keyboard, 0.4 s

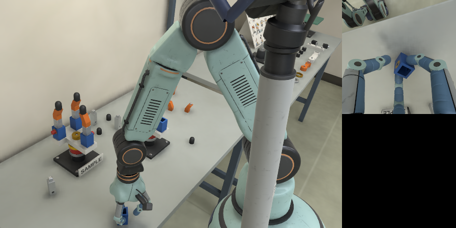R -46 772 599, 0 100 0, -98 0 -17, 35, tips 0 -26 144, 22 12 144, -21 12 144. Base. Camera 1609, 6 57 82, 99 -11 0

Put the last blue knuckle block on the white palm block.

> f6 z15 thumb 0 -5 2 index 7 4 2 middle -6 4 2
